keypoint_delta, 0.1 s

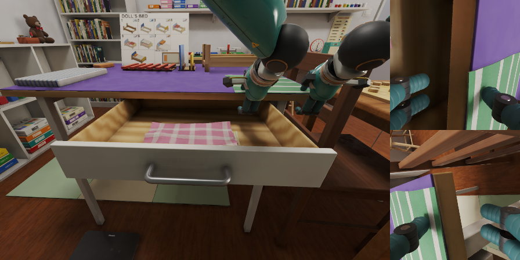R 332 151 479, 21 61 76, -15 79 -59, 52, tips 0 -35 145, 12 34 147, -12 34 146. L 153 152 489, 3 60 80, 2 -80 60, 53, tips 0 36 145, 12 -34 147, -12 -34 147. Base. Head 3 29. Camera 917, 0 48 88, 100 0 0

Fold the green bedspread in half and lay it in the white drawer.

R500501493499504497501496502t500503499i500500500m500500500 L500502490500514491500490508t500494499i500500500m500500500 B500500500 E500499
